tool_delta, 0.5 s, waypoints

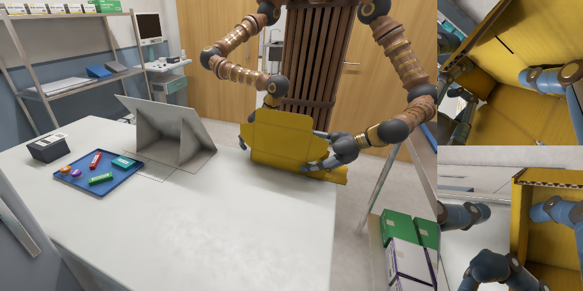R 137 506 822, -24 96 12, 29 19 -94, 0, tips 0 -45 179, 44 0 179, 0 -26 113, -45 0 179. L 335 506 718, -75 58 34, 52 82 -25, 105, tips 0 27 178, 85 -2 180, 0 -97 179, -75 -4 179. Base. Camera 549, -2 52 86, 100 4 0

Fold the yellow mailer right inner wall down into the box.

R500500501500500500501t500500500i501500500m500501501r500500500 L501501506506501499514t500508502i491497500m500500500r517504499 B500500499
